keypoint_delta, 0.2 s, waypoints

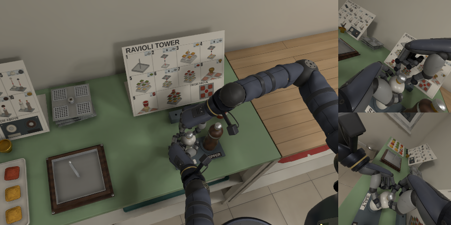R 130 833 426, 0 100 0, -99 0 -14, 10, tips 14 28 124, 17 62 125, 7 43 71, -10 40 64, -21 40 58. L 129 874 423, 40 45 80, 89 0 -45, 31, tips 14 -14 124, 15 -75 125, 7 -45 63, -10 -43 56, -22 -42 51. Base. Camera 1015, 6 85 52, 100 -7 0

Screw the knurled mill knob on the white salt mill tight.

R500500499505500501496500500t501496500i499504500m500500500l500500500 L500500500486500507513500493t502481497i503518496m500501500r500500500l501501500
